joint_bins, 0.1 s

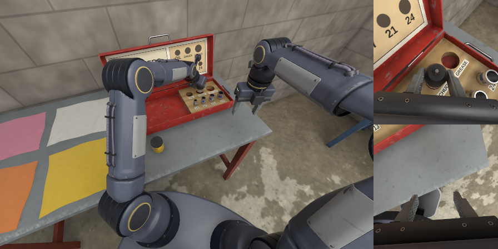R joints -24 28 3 78 -19 84 12, 473 -80 181, 0 0 -100, 34 -94 0, 69. L joints -12 44 -10 73 -8 24 -10, 715 146 87, 65 -18 -74, -26 -96 0, 42. Torso joints 384. Base. Camera 45 22 591, 59 18 -79, 29 -96 0

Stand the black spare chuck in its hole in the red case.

128 128 128 128 128 128 128 159 128 128 128 129 128 127 128 75 128 128 128 128
